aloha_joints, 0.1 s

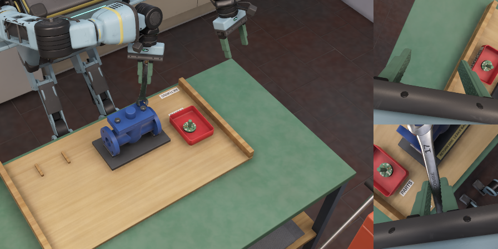R joints 139 -7 -98 92 -86 96 135, 431 74 159, 31 -25 -92, -61 -79 0, 17. L joints 133 67 -85 112 -98 94 59, 519 371 226, 38 11 -92, 26 -97 -1, 80. Torso joints 394. Base. Camera 1468 -558 1341, -52 41 -75, 57 82 5
[2.326, 1.162, -1.483, 1.952, -1.702, 1.643, 1.023, 0.73, 2.421, -0.130, -1.706, 1.614, -1.499, 1.676, 2.358, 0.16, 0.394, 0.000, 0.000, 0.000]

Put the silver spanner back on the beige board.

[2.326, 1.162, -1.483, 1.953, -1.703, 1.643, 1.023, 0.73, 2.440, -0.142, -1.681, 1.630, -1.476, 1.695, 2.377, 0.00, 0.394, 0.000, 0.000, 0.000]
